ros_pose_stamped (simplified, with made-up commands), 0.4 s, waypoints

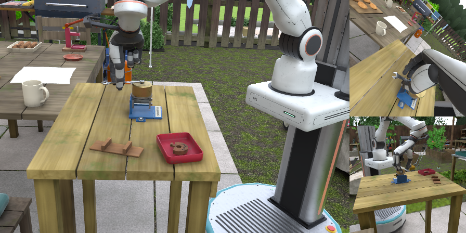R 670 -208 113, 0 0 -100, -36 -93 0, 20, tips 22 43 177, 34 85 178, 9 84 178, -14 61 80, -32 60 72. Base. Camera 1139 783 477, -53 -75 -40, -83 55 6
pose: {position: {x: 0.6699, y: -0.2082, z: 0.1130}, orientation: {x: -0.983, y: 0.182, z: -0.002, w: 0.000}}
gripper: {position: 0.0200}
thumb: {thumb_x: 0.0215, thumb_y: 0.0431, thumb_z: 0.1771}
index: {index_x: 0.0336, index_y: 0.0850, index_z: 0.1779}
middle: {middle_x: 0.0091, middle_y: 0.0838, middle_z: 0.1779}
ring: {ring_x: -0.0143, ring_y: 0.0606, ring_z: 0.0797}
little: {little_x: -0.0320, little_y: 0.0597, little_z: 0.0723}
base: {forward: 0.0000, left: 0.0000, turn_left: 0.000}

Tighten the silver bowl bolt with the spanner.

pose: {position: {x: 0.6648, y: -0.2206, z: 0.1142}, orientation: {x: -0.974, y: 0.225, z: -0.001, w: -0.001}}
gripper: {position: 0.0053}
thumb: {thumb_x: 0.0243, thumb_y: 0.0635, thumb_z: 0.1711}
index: {index_x: 0.0336, index_y: 0.0845, index_z: 0.1779}
middle: {middle_x: 0.0091, middle_y: 0.0830, middle_z: 0.1779}
ring: {ring_x: -0.0149, ring_y: 0.0606, ring_z: 0.0789}
little: {little_x: -0.0316, little_y: 0.0596, little_z: 0.0723}
base: {forward: -0.0002, left: -0.0006, turn_left: 0.001}
